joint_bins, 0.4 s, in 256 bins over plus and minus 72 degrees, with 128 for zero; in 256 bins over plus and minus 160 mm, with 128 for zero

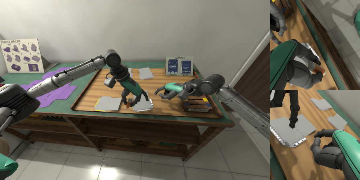R joints 61 32 -51 102 61 -62 7, 549 6 814, -2 20 -98, 67 73 14, 0, tips 33 78 94, 29 110 121, 6 40 64, -10 37 58, -22 38 54. L joints 81 56 -64 113 89 -85 -22, 461 171 847, -10 31 -95, -23 92 32, 12, tips 16 -32 124, 21 -59 127, 4 -58 126, -20 -135 106, -20 -37 55. Torso joints 158. Base. Head 18 29. Camera 190 28 1204, 69 27 -67, 30 -95 -7

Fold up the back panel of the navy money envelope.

143 98 127 73 151 128 88 0 128 128 128 128 128 128 128 128 128 128 128 128 128 128 128 135 120 119 128 117 107 132 0 128 128 128 128 128 128 128 128 128 128 128 128 128 128 128 128 128 128 128 128 128
